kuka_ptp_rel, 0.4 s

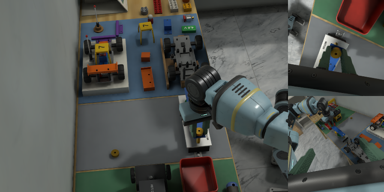R joints 108 30 -30 123 -82 80 16, 409 -38 1157, 15 87 -48, 97 -22 -10, 110. L joints -26 101 58 115 -85 87 152, 432 427 872, 0 0 -100, 88 47 0, 24. Torso joints 329. Base. Camera 373 1171 1887, 18 -63 -75, -97 -23 -5

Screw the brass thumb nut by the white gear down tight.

R: PTP_REL {A1 -0.08, A2 0.02, A3 -0.01, A4 0.02, A5 -0.02, A6 -0.02, A7 -0.03}
L: PTP_REL {A1 -2.45, A2 -0.05, A3 2.63, A4 -0.05, A5 -0.43, A6 0.46, A7 -47.97}
L: GRIP(12.4)
